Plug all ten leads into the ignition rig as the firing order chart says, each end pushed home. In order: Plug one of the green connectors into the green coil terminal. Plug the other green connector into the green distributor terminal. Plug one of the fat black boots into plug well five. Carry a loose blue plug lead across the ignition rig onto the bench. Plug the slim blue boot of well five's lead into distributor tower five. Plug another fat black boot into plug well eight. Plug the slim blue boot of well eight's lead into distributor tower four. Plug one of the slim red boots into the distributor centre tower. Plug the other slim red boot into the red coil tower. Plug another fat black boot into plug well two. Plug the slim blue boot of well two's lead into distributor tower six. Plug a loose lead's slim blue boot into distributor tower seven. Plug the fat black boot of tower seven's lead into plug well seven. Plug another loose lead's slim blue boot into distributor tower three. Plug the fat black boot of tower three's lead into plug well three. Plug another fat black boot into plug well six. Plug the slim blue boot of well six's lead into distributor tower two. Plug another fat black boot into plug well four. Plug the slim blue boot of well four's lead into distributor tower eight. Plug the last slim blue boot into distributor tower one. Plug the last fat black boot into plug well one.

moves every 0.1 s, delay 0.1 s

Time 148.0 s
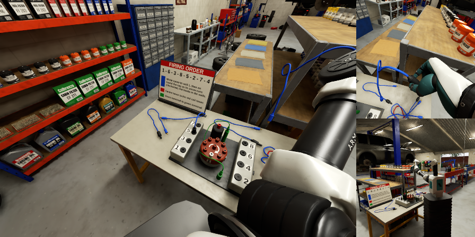C543 R657531357469593522560500580008t516530624i515562625m507546562r490543556l478542550e593526309 E470542

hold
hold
Rt501521493
R495499501
R487497508501501501500
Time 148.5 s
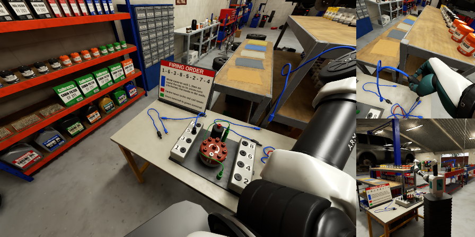C543 R657531357469593522560500580008t516530624i515562625m507546562r490543556l478542550e593526309 E470542

R478494517502502502500
R468493528
R462492535501500501500
R461489539502498502500t504525490i505476490
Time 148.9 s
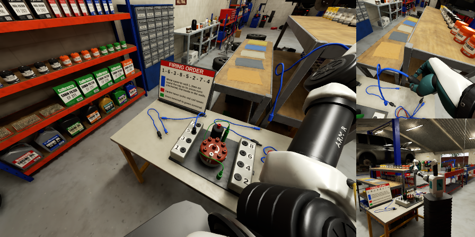C543 R649529366469592524561500579008t515530624i515562625m507546562r490543556l478542550e590534315 E470542

R461486538502497503500t504523491i504478491
R457486533501496502500t503521493i503481493
R453488527500495501500t503520493i502480492
R451491526500495501500
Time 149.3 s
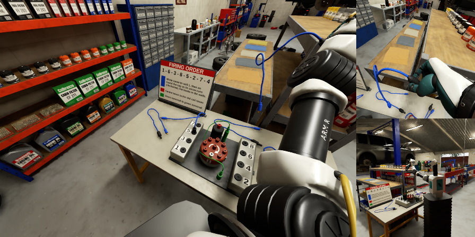C543 R633524381465591524557500582008t515530624i515562625m507546562r490543556l478542550e582531321 E470542

R451491526501496502500
R451490527502496502500
R451489526502495501500
R451491525501495501500
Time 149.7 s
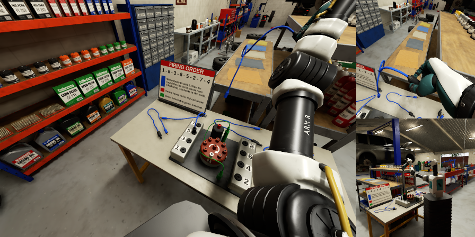C543 R614521393462590523552500585008t515530624i515562625m507546562r490543556l478542550e573532326 E470542

R450495524501497501500
R450500523501498501500
R449504523
R450505522
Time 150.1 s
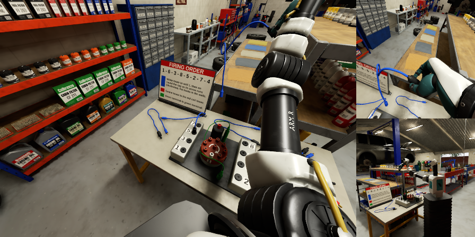C543 R594520404461589522548500588008t515530624i515562625m507546562r490543556l478542550e564536332 E470542

R450506522500501501500
R450507521501502502500
R449509520502503503500
R450513517503505504500
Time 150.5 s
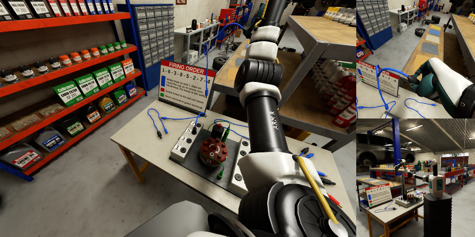C543 R574523414460589523550500587008t515530624i515562625m507546562r490543556l478542550e553541335 E470542

R450516515503506505500
R450518514503506506500
R450517514503506506500
R451517514503506506500
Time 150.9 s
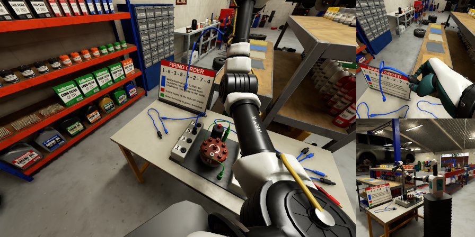C543 R554530421456585530557500582008t515530624i515562625m507546562r490543556l478542550e544553338 E470542

R450518514503506506500
R450518512504506506500
R450519510505506505500
R450520509505505505500
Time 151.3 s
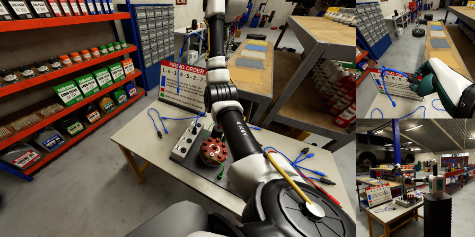C543 R534538428452579538564501577008t515530624i515562625m507546562r490543556l478542550e532562337 E470542

R449519509504505505500
R449518511503503504500
R450515511
R460512508501500500500
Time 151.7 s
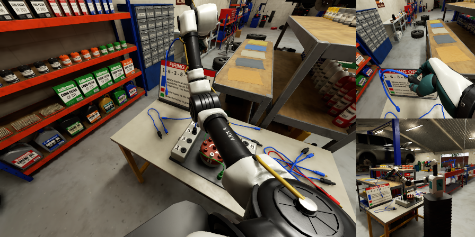C543 R513547434450575544568501574008t515530624i515562625m507546562r490543556l478542550e520566335 E470542

R473506504
R487502501
hold
R500498498501500500500
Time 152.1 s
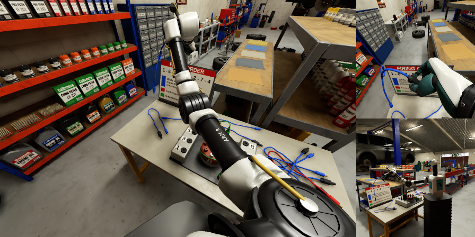C543 R504550436451575545568501574008t515530624i515562625m507546562r490543556l478542550e516566334 E470542

hold
hold
hold
hold
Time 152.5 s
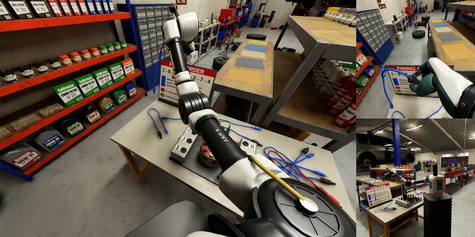C543 R504550436451574545568500574008t515530624i515562625m507546562r490543556l478542550e515566334 E470542

hold
hold
hold
hold
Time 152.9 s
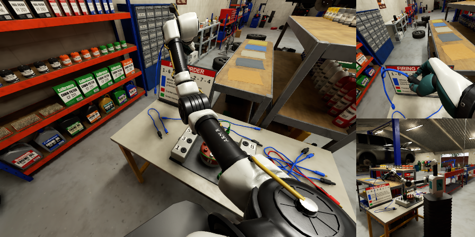C543 R504550436451574545568500574008t515530624i515562625m507546562r490543556l478542550e515566334 E470542

hold
hold
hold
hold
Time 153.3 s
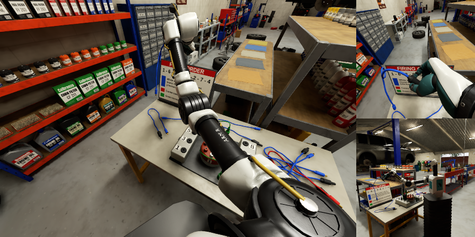C543 R504550436451574545568500574008t515530624i515562625m507546562r490543556l478542550e515566334 E470542

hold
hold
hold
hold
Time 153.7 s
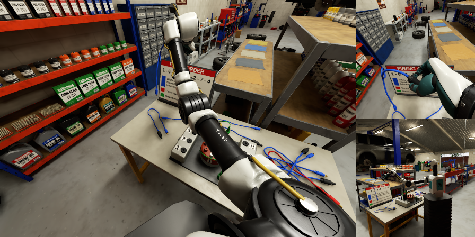C543 R504550436451574545568500574008t515530624i515562625m507546562r490543556l478542550e515566334 E470542

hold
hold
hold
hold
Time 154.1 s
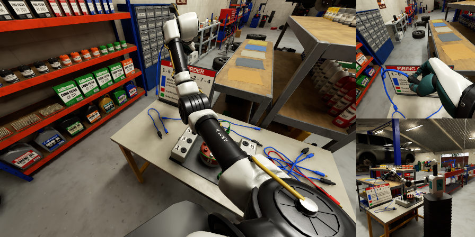C543 R504550436451574545568500574008t515530624i515562625m507546562r490543556l478542550e515566334 E470542

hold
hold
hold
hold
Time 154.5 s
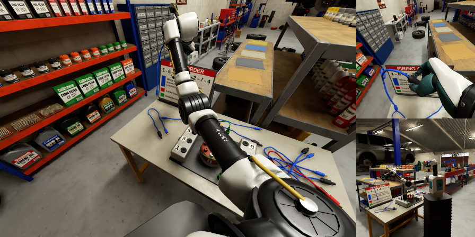C543 R504550436451574545568500574008t515530624i515562625m507546562r490543556l478542550e515566334 E470542

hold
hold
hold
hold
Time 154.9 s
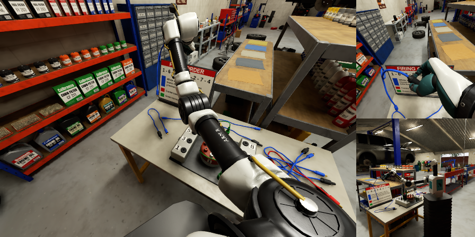C543 R504550436451574545568500574008t515530624i515562625m507546562r490543556l478542550e515566334 E470542

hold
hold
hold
B500503500
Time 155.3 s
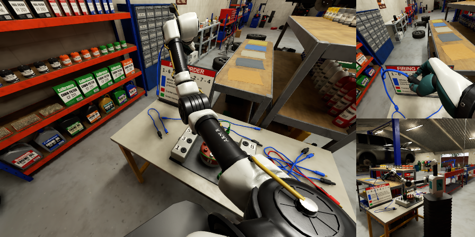C543 R504550436451574545568500574008t515530624i515562625m507546562r490543556l478542550e515566334 E470542

B498510500
B496521500
B495533501
B493542501
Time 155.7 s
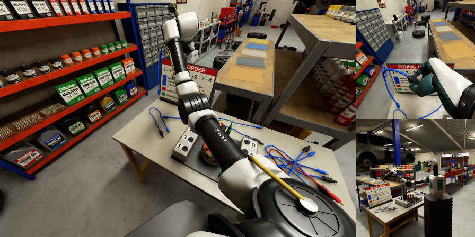C544 R503550435450574545568500574008t515530624i515562625m507546562r490543556l478542550e513566332 E470542

B492550500
B491556500
B490560501
B490559501
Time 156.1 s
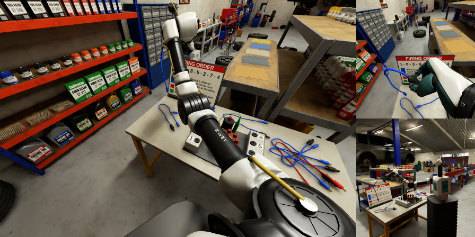C543 R503549436451574545567500574008t515530624i515562625m507546562r490543556l478542550e515566334 E470542

B491559501
B491556501
B492550500
B493542500
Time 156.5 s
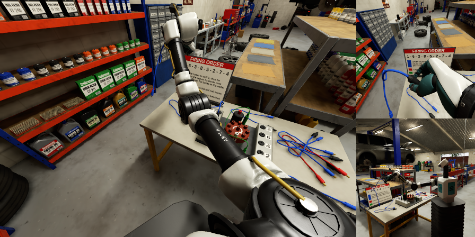C543 R504550436451574545568500574008t515530624i515562625m507546562r490543556l478542550e517566335 E470542

B495532500
B496521501
Rt504521493i503481493 B498510500
hold
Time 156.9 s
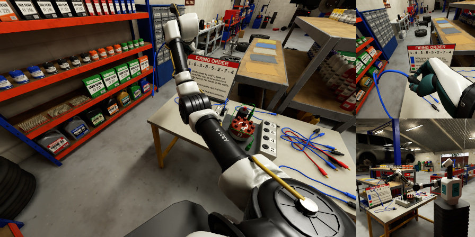C543 R504550437451575545568500574008t515530624i515562625m507546562r490543556l478542550e517566335 E470542

hold
hold
hold
hold
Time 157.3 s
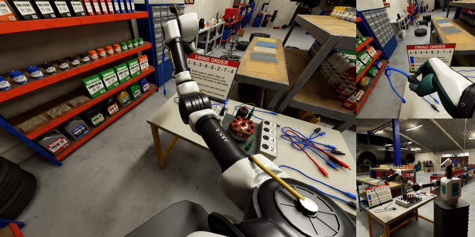C543 R504550436451574545568500574008t517530624i515562625m507546562r490543556l478542550e515566334 E470542

hold
hold
R501498499
hold
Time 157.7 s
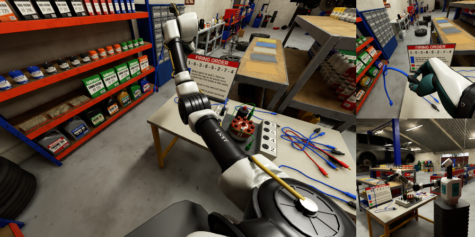C543 R504550436451574545568500574008t517530624i515562625m507546562r490543556l478542550e516566334 E470542

hold
hold
hold
hold
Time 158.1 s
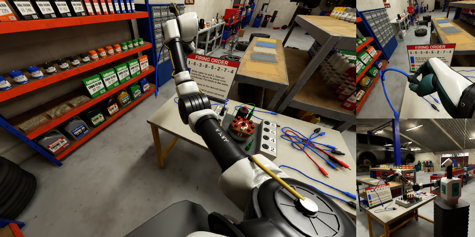C543 R504550436451574545568500574008t517530624i515562625m507546562r490543556l478542550e515566334 E470542

Rt501521493
hold
hold
hold
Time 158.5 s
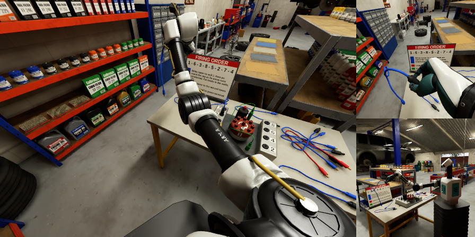C543 R504550436451574545568500574008t516530624i515562625m507546562r490543556l478542550e515566334 E470542

hold
hold
hold
hold
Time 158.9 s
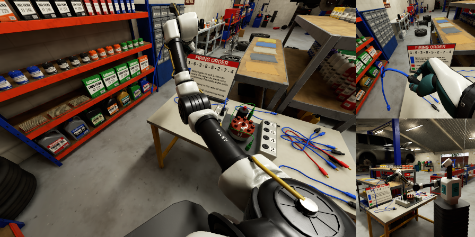C543 R504550436451574545568500574008t516530624i515562625m507546562r490543556l478542550e515566334 E470542

hold
hold
hold
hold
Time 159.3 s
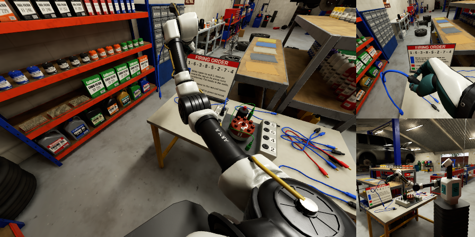C543 R504550436451574545568500574008t515530624i515562625m507546562r490543556l478542550e515566334 E470542

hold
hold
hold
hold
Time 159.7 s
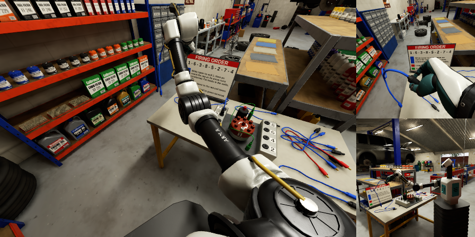C543 R504550436451574545568500574008t515530624i515562625m507546562r490543556l478542550e515566334 E470542

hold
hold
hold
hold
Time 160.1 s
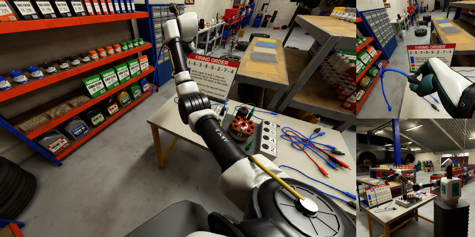C543 R504550436451574545568500574008t515530624i515562625m507546562r490543556l478542550e515566334 E470542

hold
R505506491
R510515482501502501500
R511529476502507501500
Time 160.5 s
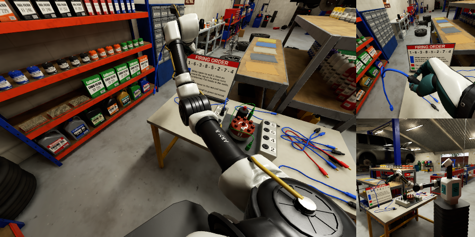C543 R506553433451574546568500573008t515530624i515562625m507546562r490543556l478542550e517572333 E470542

R508538474503512502500t503525491i504476490
R505545473503514503500t504529488i505472487
R504547472503515503500t504533485i506468484
R504548472503516503500t505537482i507465481
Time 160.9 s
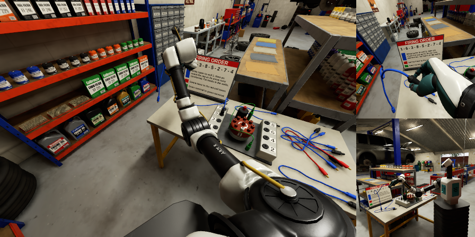C543 R509570424458570558581499559008t516531624i517562625m507546562r490543556l478542550e519594325 E470542

R503547473503516503500t506540479i507461477
R505548476503512502500t507542478i508460476
R506550479501507500500
R508548483496502497500t506538480i508462478
